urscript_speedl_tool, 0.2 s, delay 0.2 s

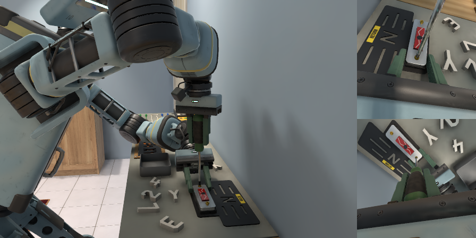R 51 223 742, 1 100 1, -91 0 42, 29. L 54 361 747, 11 50 -86, -99 1 -12, 42. Base. Camera 381, 0 22 98, 100 1 0

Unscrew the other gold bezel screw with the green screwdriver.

speedl(in_tool([0.004, -0.004, 0.000, -0.01, 0.00, -1.97]), a=5) # right
rq_move(255) # right
speedl(in_tool([0.000, 0.000, 0.000, 0.00, 0.00, 0.00]), a=5) # left
rq_move(185) # left
set_base([0.000, 0.000, 0.00])
